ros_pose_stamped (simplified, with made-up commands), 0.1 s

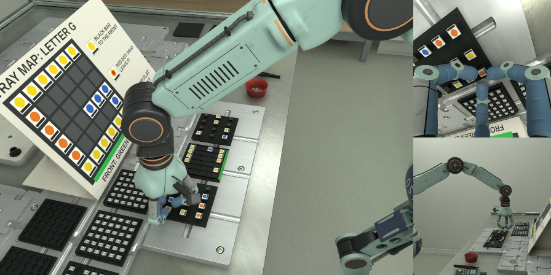R 612 46 18, 0 0 -100, 97 25 0, 16, tips 0 -16 133, 14 8 133, -14 8 133. Base. Camera 508 445 606, 3 -71 -70, -100 1 -5
pose: {position: {x: 0.6115, y: 0.0456, z: 0.0180}, orientation: {x: 0.614, y: 0.790, z: 0.000, w: 0.002}}
gripper: {position: 0.0157}
thumb: {thumb_x: 0.0000, thumb_y: -0.0158, thumb_z: 0.1326}
index: {index_x: 0.0138, index_y: 0.0079, index_z: 0.1331}
middle: {middle_x: -0.0136, middle_y: 0.0081, middle_z: 0.1330}
base: {forward: 0.0000, left: 0.0000, turn_left: 0.000}

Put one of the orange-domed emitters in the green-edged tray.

pose: {position: {x: 0.6115, y: 0.0456, z: 0.0120}, orientation: {x: 0.614, y: 0.790, z: 0.000, w: 0.002}}
gripper: {position: 0.0159}
thumb: {thumb_x: 0.0000, thumb_y: -0.0162, thumb_z: 0.1327}
index: {index_x: 0.0138, index_y: 0.0081, index_z: 0.1332}
middle: {middle_x: -0.0137, middle_y: 0.0082, middle_z: 0.1330}
